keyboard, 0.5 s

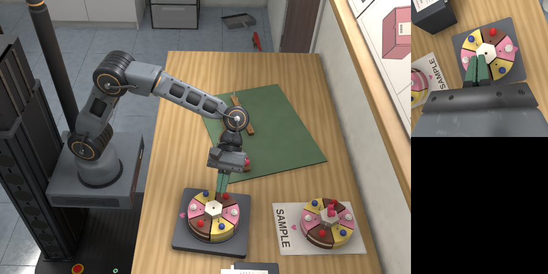R 44 870 654, -18 71 -68, -97 0 26, 1. Base. Camera 1002, 0 72 70, 100 0 0

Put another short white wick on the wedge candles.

> f13 s2 x1
